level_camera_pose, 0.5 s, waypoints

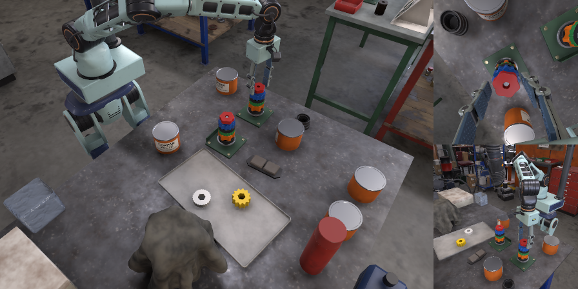R 147 706 887, 1 100 0, -79 1 -62, 60. Base. Camera 851, 0 76 65, 100 1 0
R537676472501600500421501438060 B500500500

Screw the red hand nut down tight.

R537676472501600500427501432040
